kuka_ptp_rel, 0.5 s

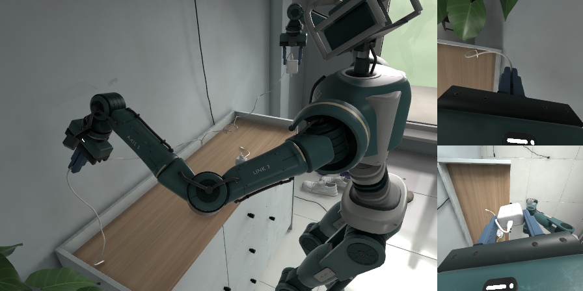R joints 128 76 -100 96 103 -115 -83, 384 -441 407, 1 1 -100, -97 -26 -1, 53. L joints 71 56 -33 73 44 -90 -92, 594 545 388, 56 30 -77, 82 -9 56, 3. Torso joints 402. Base. Camera -104 895 809, 49 -71 -50, -84 -53 -8

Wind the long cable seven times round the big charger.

R: PTP_REL {A1 0.39, A2 2.78, A3 0.72, A4 1.79, A5 -2.44, A6 0.83, A7 -1.09}
R: GRIP(43.8)
L: PTP_REL {A1 -0.03, A2 0.05, A3 0.03, A4 0.09, A5 0.03, A6 -0.03, A7 0.03}
L: GRIP(4.0)
